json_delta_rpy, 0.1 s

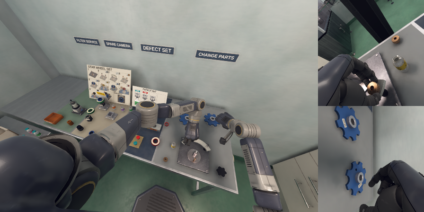R 602 -245 992, 42 -38 -83, 67 75 0, 24, tips 15 20 124, 16 73 126, 6 44 74, -10 40 66, -21 39 59. L 448 -44 949, -2 0 -100, 100 9 -2, 17, tips 16 -31 124, 24 -62 125, 6 -62 125, -10 -42 56, -22 -42 51. Base. Camera 111 24 1574, 65 21 -73, 31 -95 0

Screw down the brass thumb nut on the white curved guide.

{"left": {"position": {"x": -0.2, "y": -0.5, "z": -0.8}, "rotation": {"roll": 0.1, "pitch": -0.2, "yaw": 10.6}, "thumb": {"thumb_x": -0.1, "thumb_y": 4.1, "thumb_z": 1.0}, "index": {"index_x": 0.0, "index_y": -2.1, "index_z": 1.0}, "middle": {"middle_x": 0.0, "middle_y": -2.2, "middle_z": 1.1}}}
